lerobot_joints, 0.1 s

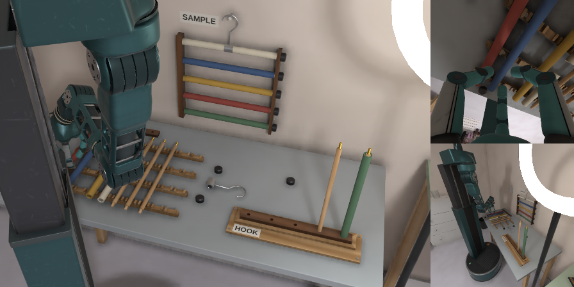R joints -105 11 94 27 -74 137, -76 388 800, 1 0 -100, 84 -54 0, 34, tips 0 -26 153, 22 13 152, -22 13 152. Torso joints 694. Base. Camera 10 -745 1759, 23 73 -64, 96 -28 2
{"j1.pos": -105.1, "j2.pos": 10.9, "j3.pos": 93.7, "j4.pos": 26.6, "j5.pos": -74.4, "j6.pos": 137.1, "grip.pos": 23, "thumb_x.pos": 0.0, "thumb_y.pos": -25.7, "thumb_z.pos": 152.9, "index_x.pos": 21.9, "index_y.pos": 12.7, "index_z.pos": 152.3, "middle_x.pos": -22.0, "middle_y.pos": 12.7, "middle_z.pos": 152.3, "t1.pos": 693.7, "forward.pos": 0.0, "left.pos": 0.0, "turn_left.pos": 0.0}

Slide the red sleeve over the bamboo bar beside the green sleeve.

{"j1.pos": -104.4, "j2.pos": 10.7, "j3.pos": 94.0, "j4.pos": 27.2, "j5.pos": -74.7, "j6.pos": 136.6, "grip.pos": 23, "thumb_x.pos": 0.0, "thumb_y.pos": -25.7, "thumb_z.pos": 152.9, "index_x.pos": 22.0, "index_y.pos": 13.2, "index_z.pos": 152.4, "middle_x.pos": -22.1, "middle_y.pos": 13.2, "middle_z.pos": 152.4, "t1.pos": 693.7, "forward.pos": -30.4, "left.pos": 0.0, "turn_left.pos": 0.0}
